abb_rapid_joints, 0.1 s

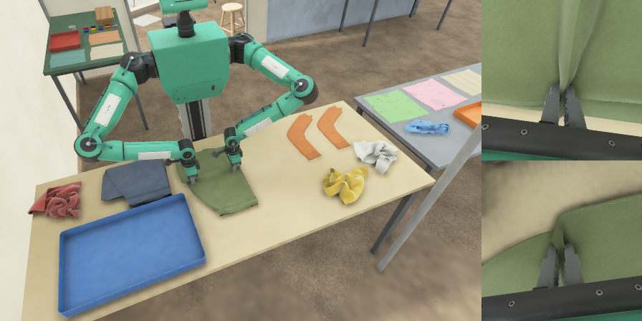R joints 64 40 -103 121 -123 76 -3, 391 -137 796, 0 0 -100, -100 0 0, 9. L joints 86 21 -127 117 66 -58 14, 390 75 797, -1 0 -100, -100 0 1, 7. Torso joints 688. Base. Camera 1342 -220 1870, -66 23 -72, 35 94 -2
T_ROB_R: MoveAbsJ [64.3,39.9,-103.5,120.8,-123.4,75.9,-2.6], vmax, fine, tool0;
T_ROB_R: g_MoveTo 9.1;
T_ROB_L: MoveAbsJ [85.7,21.3,-127.4,117.0,66.2,-58.1,13.7], vmax, fine, tool0;
T_ROB_L: g_MoveTo 7.3;
Set_torso [688.1];
Set_base [0.0,0.0,0.0];

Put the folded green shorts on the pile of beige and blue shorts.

T_ROB_R: MoveAbsJ [64.0,40.0,-103.4,120.4,-123.5,75.5,-2.5], vmax, fine, tool0;
T_ROB_R: g_MoveTo 4.1;
T_ROB_L: MoveAbsJ [85.4,21.2,-127.7,116.6,66.3,-57.9,13.4], vmax, fine, tool0;
T_ROB_L: g_MoveTo 6.1;
Set_torso [687.2];
